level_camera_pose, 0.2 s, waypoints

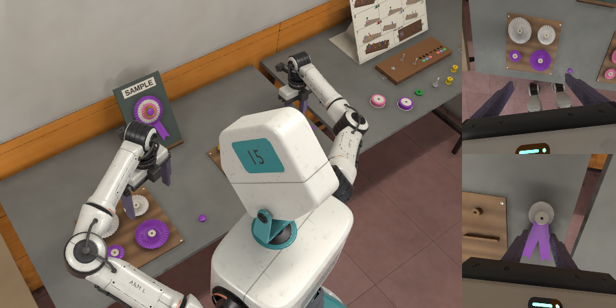R 295 1434 1294, 6 99 -10, 82 0 57, 54. L -169 1213 798, 0 100 0, 61 0 79, 128. Base. Camera 2251, 3 79 62, 100 -4 0
R574859574506599490582500557054 L458803450500600500561500579128 B500500500

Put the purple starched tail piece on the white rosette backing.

R574860574506599490582500557046
